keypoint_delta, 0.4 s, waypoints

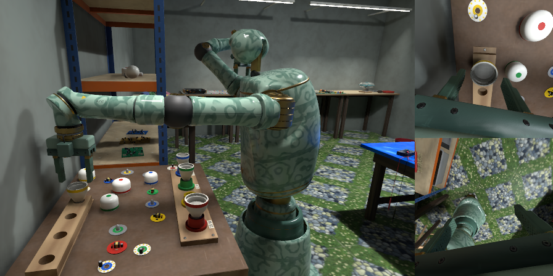R 202 75 1553, 0 100 -1, 65 1 76, 110. L -368 313 677, 0 100 0, 100 0 2, 68. Base. Camera 411, 0 27 96, 100 -2 0

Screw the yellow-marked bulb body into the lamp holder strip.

R500500500 L500544500500501500500500500 B500500500
